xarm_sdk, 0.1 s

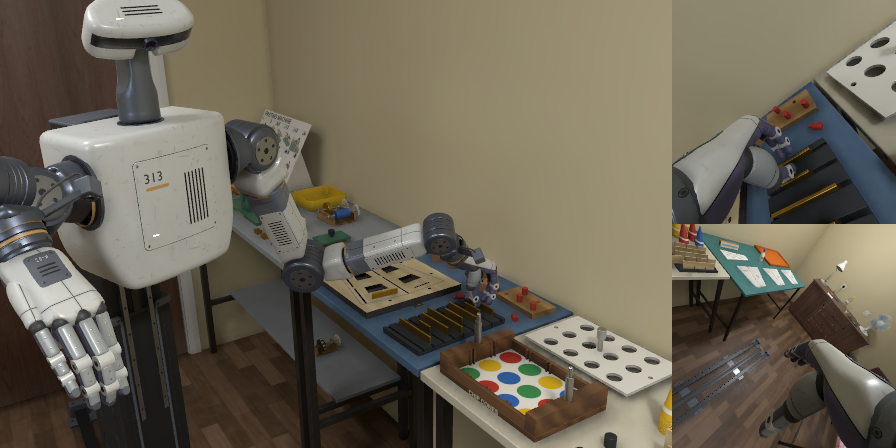R 445 -368 369, 0 0 -100, 100 0 0, 96, tips 15 -12 123, 21 106 124, 4 106 125, -13 107 122, -28 104 102. L 393 614 38, 2 6 -100, -30 -95 -6, 13, tips 15 -33 124, 24 -61 126, 7 -60 125, -10 -40 66, -22 -39 59. Base. Camera 1075 -665 751, -62 71 -34, 76 65 -5
right.set_servo_cartesian([444.7, -368.2, 368.7, 180.0, 0.0, 90.0])
right.set_gripper_position(850)
right.move_thumb(14.9, -12.0, 123.1)
right.move_index(21.1, 105.6, 124.2)
right.move_middle(3.9, 106.3, 125.3)
right.move_ring(-12.6, 106.7, 121.6)
right.move_little(-28.1, 104.4, 102.2)
left.set_servo_cartesian([393.4, 614.3, 37.7, -176.5, -0.1, -17.5])
left.set_gripper_position(116)
left.move_thumb(15.3, -32.6, 124.3)
left.move_index(24.2, -60.9, 125.7)
left.move_middle(6.5, -60.4, 125.4)
left.move_ring(-9.6, -40.3, 65.6)
left.move_little(-21.5, -39.2, 59.1)
base.move(0.0, 0.0, 0.0)

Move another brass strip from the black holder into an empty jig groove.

right.set_servo_cartesian([444.5, -368.3, 368.8, 180.0, 0.0, 90.0])
left.set_servo_cartesian([393.5, 614.5, 32.8, -176.5, -0.1, -17.5])
left.set_gripper_position(112)
left.move_thumb(15.5, -32.6, 124.4)
left.move_index(24.1, -60.7, 125.7)
left.move_middle(6.6, -60.4, 125.4)
left.move_ring(-9.7, -40.5, 65.4)
left.move_little(-21.2, -39.2, 58.8)
